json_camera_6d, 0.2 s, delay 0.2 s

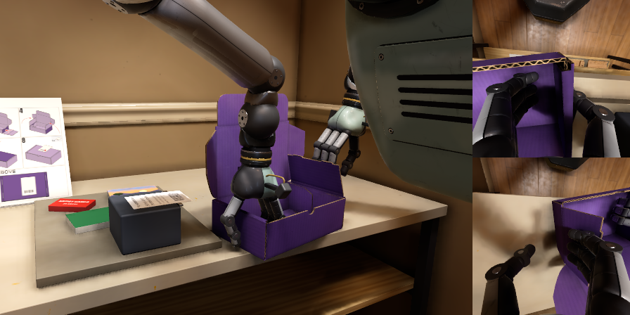R 236 25 871, -25 96 15, -77 -10 -63, 52, tips 0 -36 145, 23 36 146, 0 34 147, -23 34 146. L 28 157 723, -6 98 17, -86 4 -50, 44, tips 0 31 145, 23 -29 147, 0 -31 147, -23 -29 147. Base. Camera 321, 2 -98 -20
{"right": {"position": [0.236, 0.025, 0.871], "rotation": [0.584, 0.272, -0.765, -0.773, -0.105, -0.626], "gripper": 0.052, "thumb": [0.000, -0.036, 0.145], "index": [0.023, 0.036, 0.146], "middle": [0.000, 0.034, 0.147], "ring": [-0.023, 0.034, 0.146]}, "left": {"position": [0.028, 0.157, 0.723], "rotation": [0.502, 0.181, -0.846, -0.863, 0.035, -0.504], "gripper": 0.044, "thumb": [0.000, 0.031, 0.145], "index": [0.023, -0.029, 0.147], "middle": [0.000, -0.031, 0.147], "ring": [-0.023, -0.029, 0.147]}, "base": [0.000, 0.000, 0.000]}

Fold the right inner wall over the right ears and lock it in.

{"right": {"position": [0.226, 0.022, 0.884], "rotation": [0.629, 0.265, -0.731, -0.737, -0.096, -0.669], "gripper": 0.053, "thumb": [0.000, -0.036, 0.145], "index": [0.023, 0.037, 0.147], "middle": [0.000, 0.034, 0.147], "ring": [-0.023, 0.034, 0.146]}, "left": {"position": [0.024, 0.171, 0.719], "rotation": [0.495, 0.160, -0.854, -0.865, -0.002, -0.502], "gripper": 0.029, "thumb": [0.000, 0.032, 0.145], "index": [0.023, -0.029, 0.147], "middle": [0.000, -0.020, 0.147], "ring": [-0.023, -0.036, 0.149]}, "base": [0.000, 0.000, 0.000]}
